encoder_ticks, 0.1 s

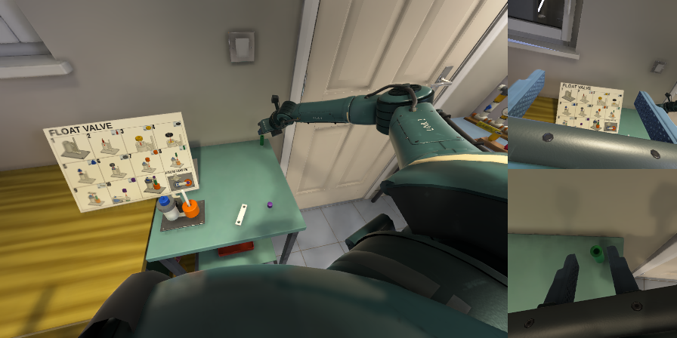R joints 86 56 -109 73 -114 29 41, 654 -420 93, 68 -4 -73, -6 -100 0, 36. L joints 30 67 58 131 -78 90 20, 286 355 565, 92 -39 -7, -39 -92 -1, 110. Torso joints 404. Base. Head -30 45. Camera 99 -41 534, 61 -35 -71, -50 -86 0
3021,2680,809,2879,746,2382,2510,36,2384,2808,2710,3535,1155,3070,2275,110,404,0,0,2048,1704,2565

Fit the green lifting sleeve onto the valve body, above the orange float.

3003,2654,816,2847,703,2387,2571,36,2384,2807,2710,3536,1155,3070,2274,110,404,0,0,2048,1705,2564
